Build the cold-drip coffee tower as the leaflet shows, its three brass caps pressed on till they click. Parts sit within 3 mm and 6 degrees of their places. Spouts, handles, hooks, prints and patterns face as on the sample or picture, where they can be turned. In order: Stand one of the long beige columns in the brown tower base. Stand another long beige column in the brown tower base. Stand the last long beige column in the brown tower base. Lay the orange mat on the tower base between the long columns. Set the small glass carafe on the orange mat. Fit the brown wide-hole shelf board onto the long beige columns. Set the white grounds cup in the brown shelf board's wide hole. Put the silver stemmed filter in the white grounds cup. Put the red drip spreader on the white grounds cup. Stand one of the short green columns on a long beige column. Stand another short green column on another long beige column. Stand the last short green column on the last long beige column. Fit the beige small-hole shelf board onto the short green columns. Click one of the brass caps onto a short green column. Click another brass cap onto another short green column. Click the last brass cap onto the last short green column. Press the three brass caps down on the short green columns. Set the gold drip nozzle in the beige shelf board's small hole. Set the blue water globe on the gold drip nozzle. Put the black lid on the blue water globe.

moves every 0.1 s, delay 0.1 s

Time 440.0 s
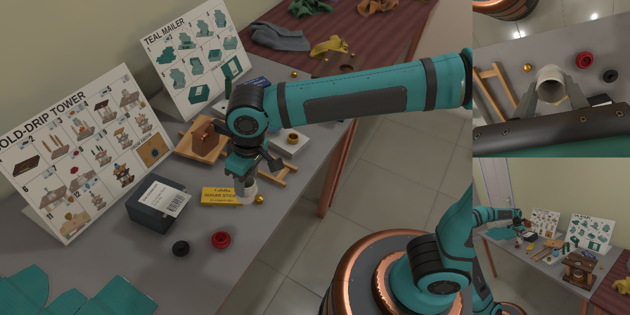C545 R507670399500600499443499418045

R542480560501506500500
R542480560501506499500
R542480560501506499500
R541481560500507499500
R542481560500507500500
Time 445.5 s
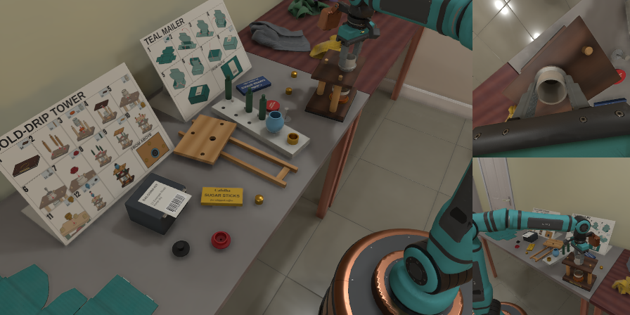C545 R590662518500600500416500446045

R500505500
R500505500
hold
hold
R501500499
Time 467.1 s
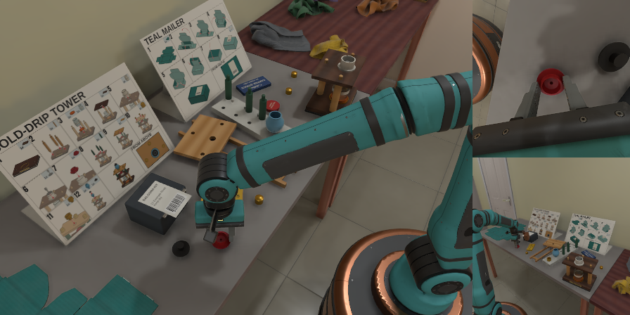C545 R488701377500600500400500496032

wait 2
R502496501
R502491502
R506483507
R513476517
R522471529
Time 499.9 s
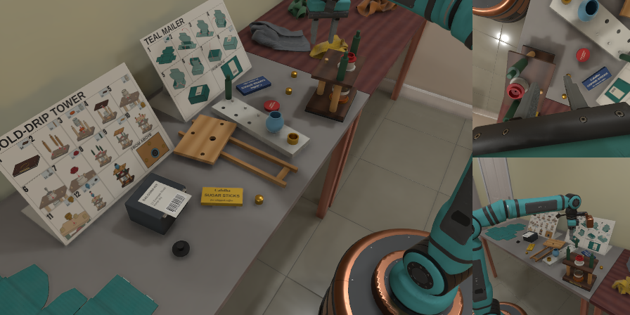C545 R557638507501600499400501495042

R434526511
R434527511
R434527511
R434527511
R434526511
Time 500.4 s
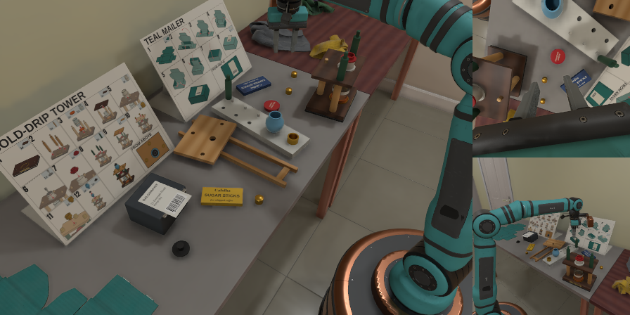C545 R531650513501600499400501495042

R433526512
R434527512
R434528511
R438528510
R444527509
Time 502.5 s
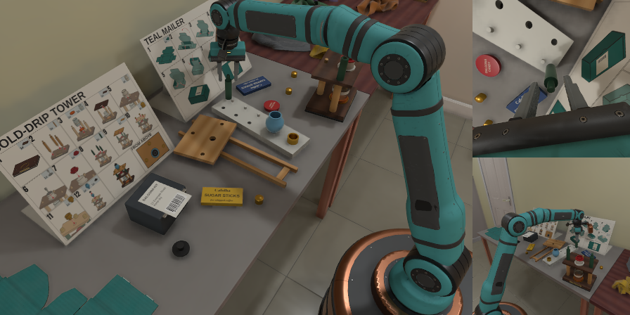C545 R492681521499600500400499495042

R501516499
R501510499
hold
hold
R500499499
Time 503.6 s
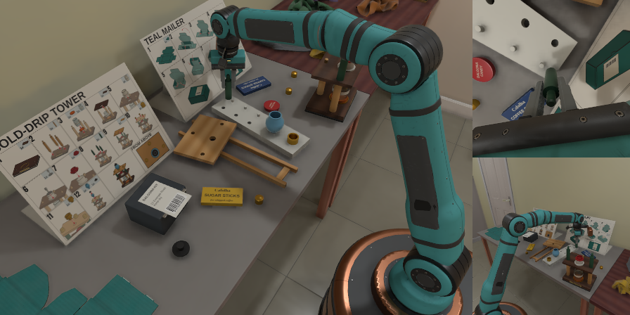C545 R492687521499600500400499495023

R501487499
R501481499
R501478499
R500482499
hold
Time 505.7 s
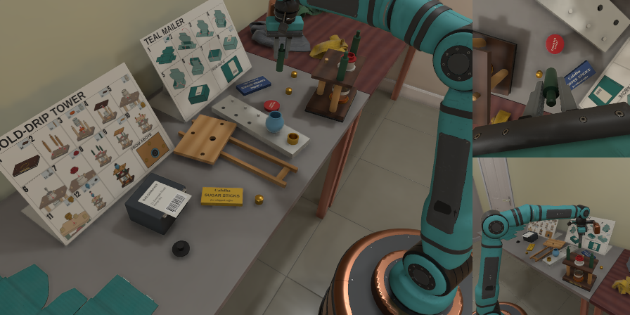C545 R541657524499600500400499495023

R565461504
R566466504
R566474504
R558487503
R547498503
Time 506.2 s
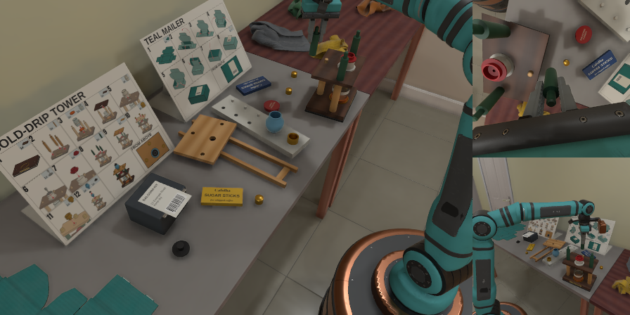C545 R567645526499600500400499495023

R531507501
R518511500
R508509499
R503504499
hold
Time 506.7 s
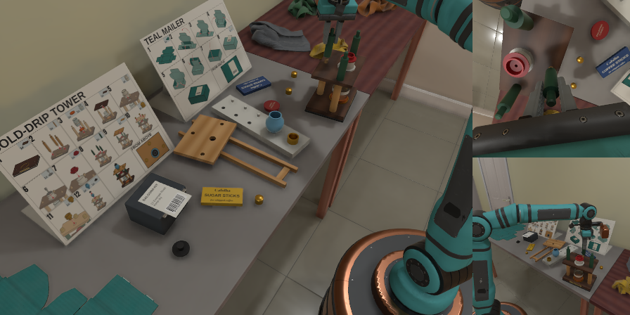C545 R575649527499600500400499495023

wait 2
R500500498
R499502498500500499500
R499504498
R499505499
R500505499
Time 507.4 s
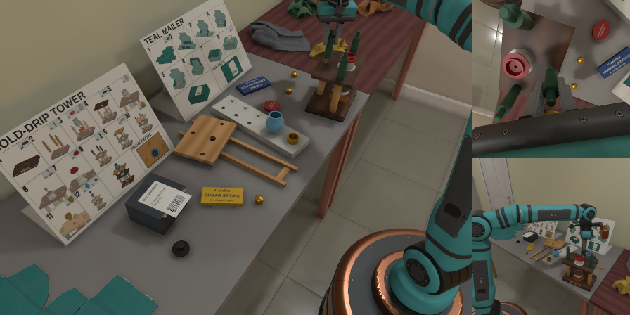C545 R575650527500600500400500495023

R500505499
R500505499
R500506499
R500506499
R501507499
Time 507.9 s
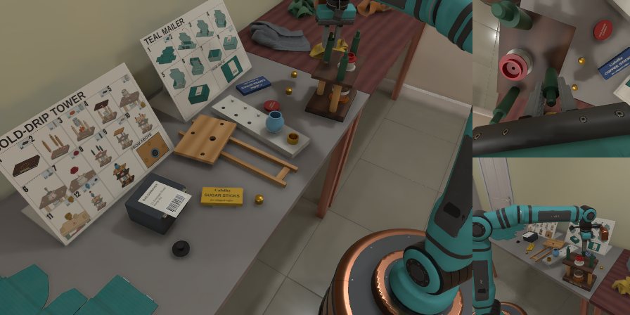C545 R575652527500600500400500495023

R501508499
R501509498
R500510498
R500510498
R500508499
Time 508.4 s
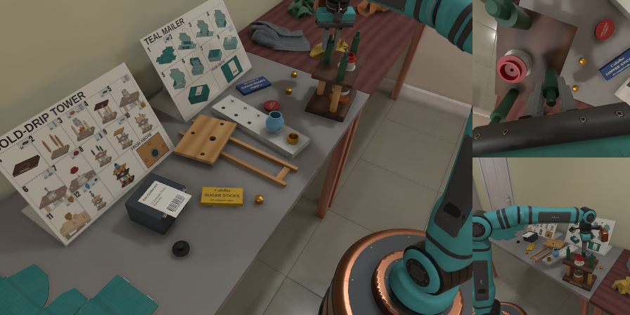C545 R575654527500600500400500495023

hold
R500508499
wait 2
R500502499
R500498499
R500497499
hold
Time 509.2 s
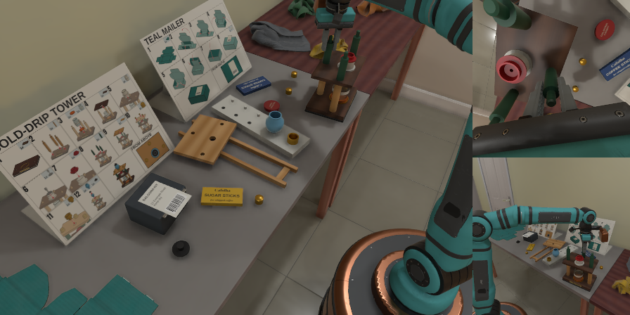C545 R575655527500600500400500495023

hold
hold
R501498498
hold
R501499498
R501499498500500500515
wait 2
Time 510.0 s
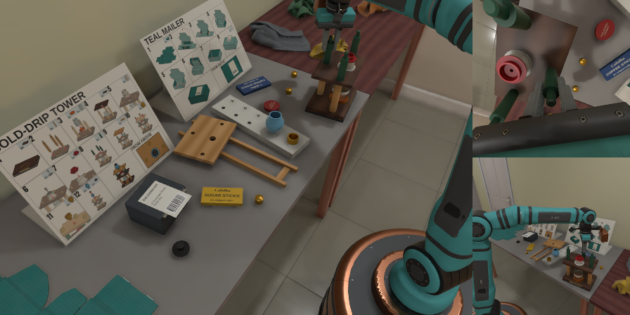C545 R575655527500600500400500495036

hold
R500498499
R500493499
R500486499
R500475498
R500467498
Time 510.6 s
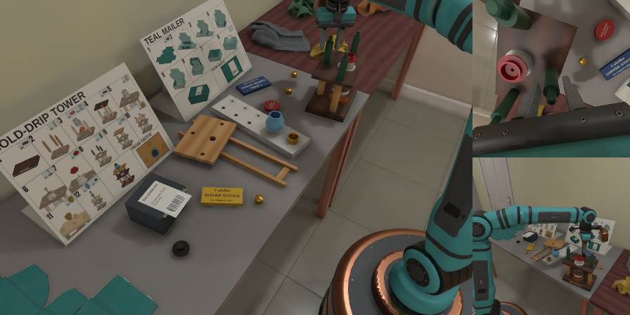C545 R575653527500600500400500495038

R500463498
R497464497
R487467492501501500500
R475471485502501500540
R460479477504503500540
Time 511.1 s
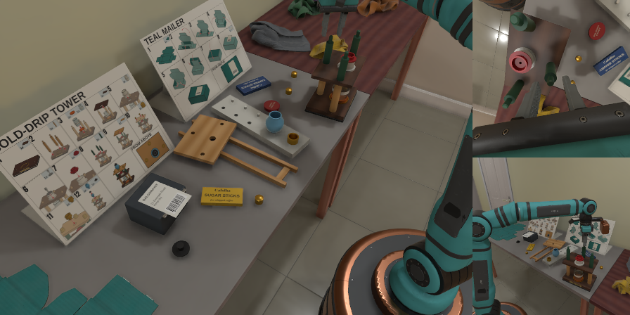C545 R573639526500600500400500495038

R449489471506504500540
R443503468509506501526
R441516468510506501500
R442526468511507501500
R444532470512507500500
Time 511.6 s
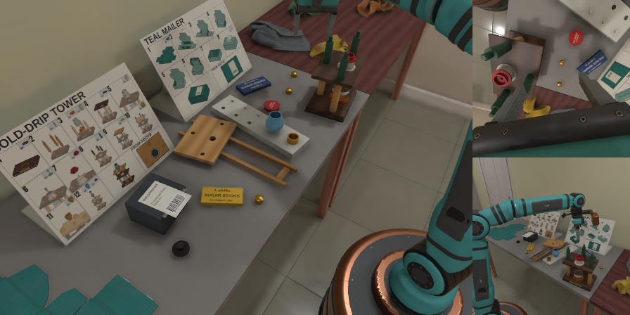C545 R552639515501599511400501502089

R445535470512508500500
R446536470512507500500
R445536470512507500500
R445535470512507499500
R445534470512508499500
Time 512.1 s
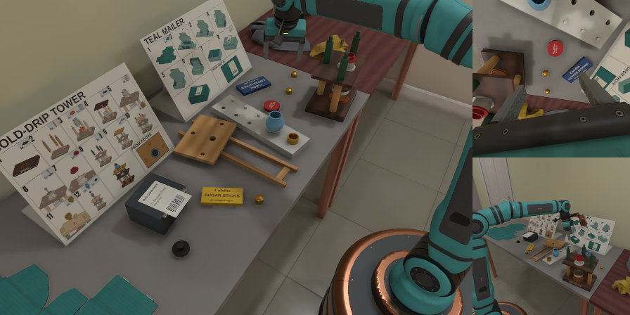C545 R530653504504596527401500513089

R445533469511508499500
R445531469511507499500
R444531469511507498500
R444530469511507498500
R444530469511507498500
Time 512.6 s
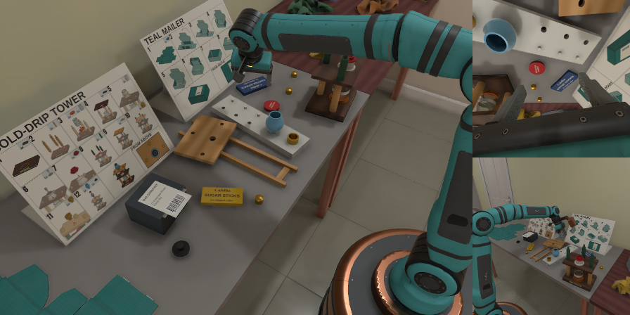C545 R509665493509591540402500522089

R445529469511507497500
R445530469511507497500
R445531469511507497500
R446531469510507497500
R450531471508505498500
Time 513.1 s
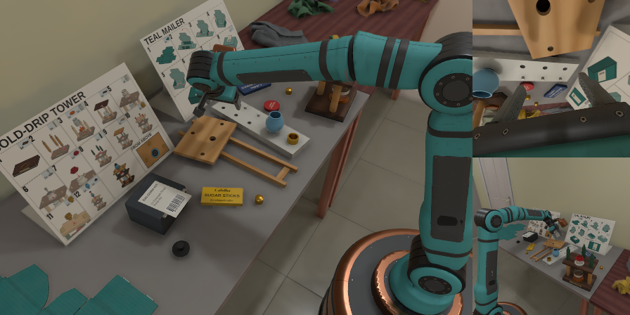C545 R484679480519582553406500533089

R456529475505503499500
R468525482503502499500
R480519488
hold
R497504498
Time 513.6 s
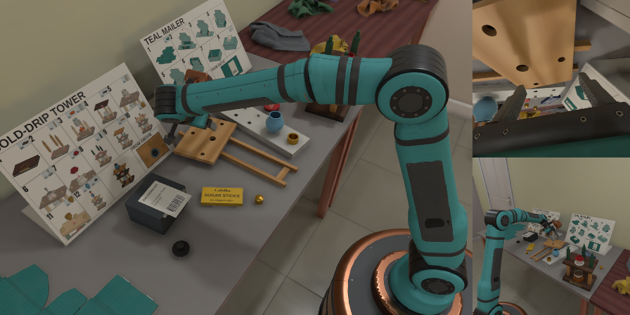C545 R469690472523578558407500537089

hold
hold
R501499500
hold
R502499501
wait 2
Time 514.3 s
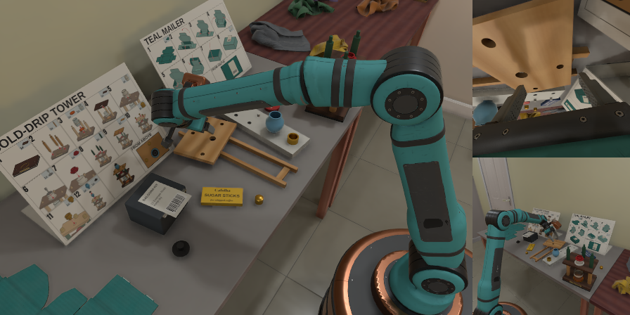C545 R469691472523578558407500537089

R502498501
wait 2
R501503500
R501508500499500501500
R501513500
R502515501
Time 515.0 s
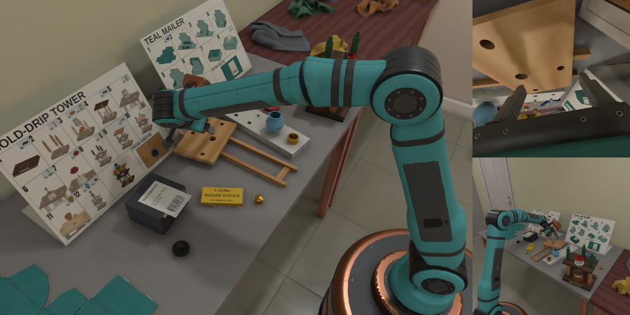C545 R469692472523579557407500537089

R502513500
R501509500
R501504500
hold
hold
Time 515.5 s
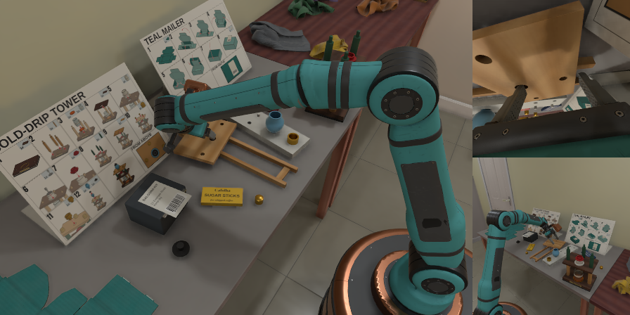C545 R469697472523579557407500537089

R501499500500500500460
R501499500500500500460
R501499500500500500460
R501500501500500501490
R501500501500500501490
R501500501500500501490
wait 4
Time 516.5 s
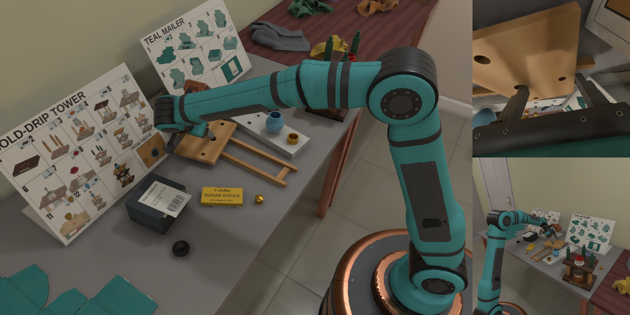C545 R469697472523579557407500537079

R502494501
R504487502
R511474505
R520462509
R531454515
R541450520500501500500
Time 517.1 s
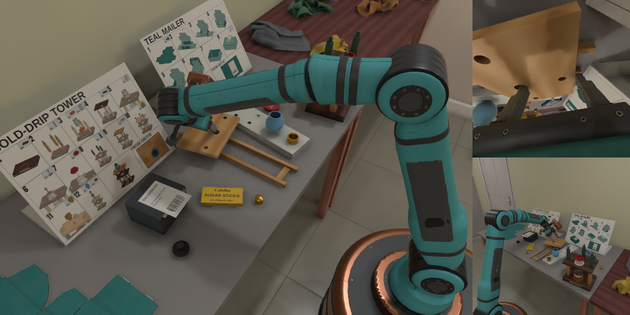C545 R474687474522579557407500537079

R547450523
R551451525
R553453525501502499500
R554455526
R555456526501502500500
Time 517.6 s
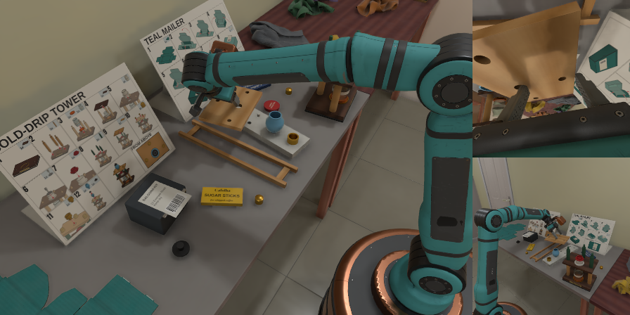C545 R494669484524579557408500539079

R555456527500502500500
R556456527
R556457527
R557459527501502499500
R557459527
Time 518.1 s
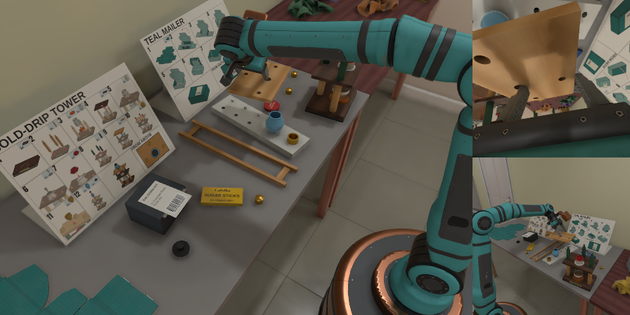C545 R516652495524579556409500540079

R557460527501502500500
R557460527500502500500
R558460527
R558462528
R559463528501502500500
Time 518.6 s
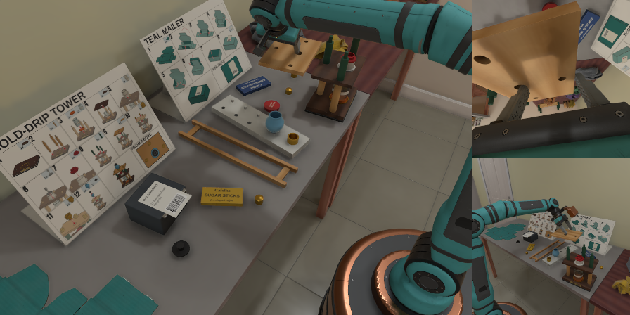C545 R539637506525579555409500542079

R560466529
R562472529501502499500
R563479530
R564491530500502499500
R563502530
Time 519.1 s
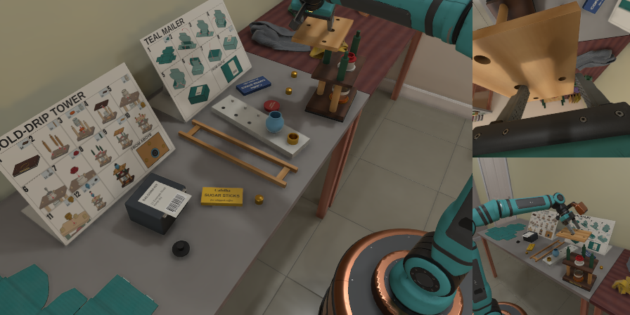C545 R561627517527579555410500544079

R555515526
R544522521
R528523512
R515520506
R506513501
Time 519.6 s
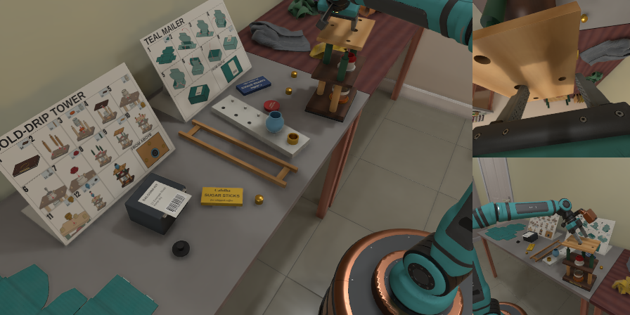C545 R580634526528579555411500545079

hold
hold
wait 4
R499498498
hold
hold
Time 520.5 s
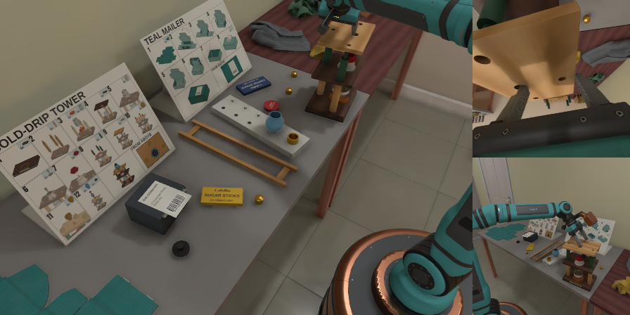C545 R580636526528579555411500545079

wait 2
R500501498
R500503498500501500500
R500504499
R500504499
R500504499
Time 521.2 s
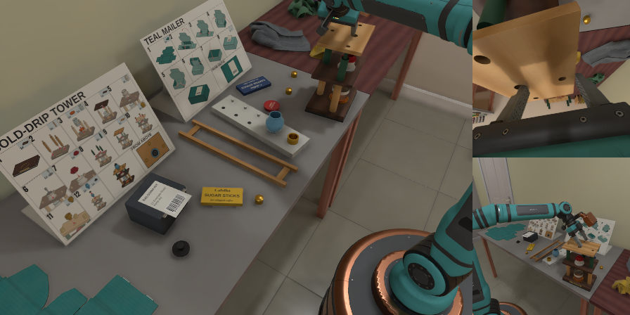C545 R580637526528579554411500546079

R501504498
R501504498
R500503499
R500502499
R500500499
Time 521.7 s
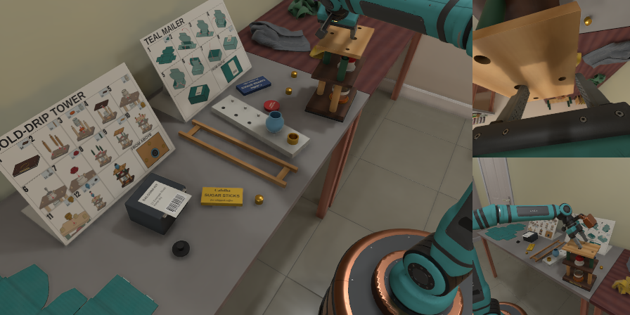C545 R580640526528579554411500546079

hold
hold
R500500498
R500503498
R500505499
R500506499
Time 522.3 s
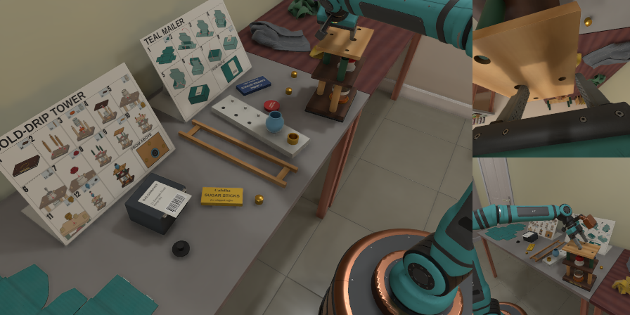C545 R580641526528579554411500546079

R500506499
R501506499
R501505499
R501503498
R500501498
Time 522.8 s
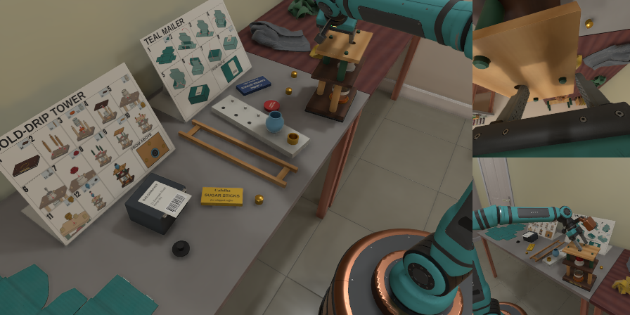C545 R580644526528579554411500546079

hold
hold
R500500499500500500510
hold
hold
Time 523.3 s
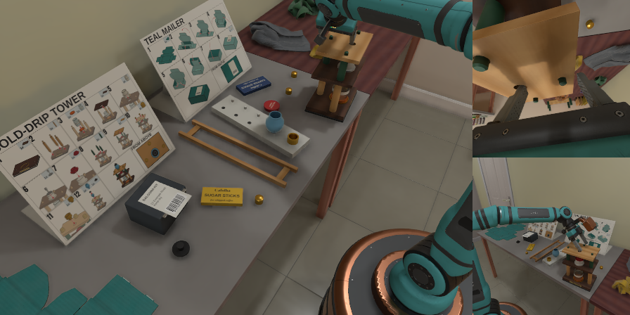C545 R580644526528579554411501546089

hold
R501497499
R501493499
R500487500
R495481503
R489479507500500500460
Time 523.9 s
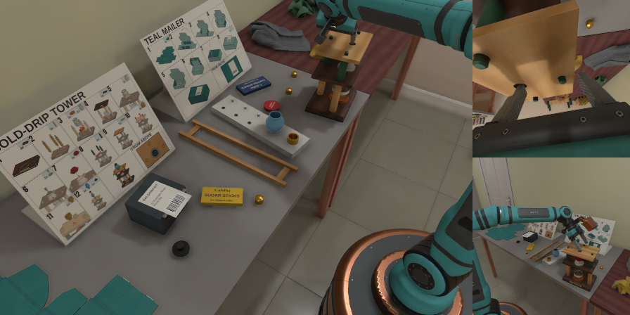C545 R580642526528579554411500546089

R475480514500500500460
R463485519500500500468
R454493520
R453503517
R455519512
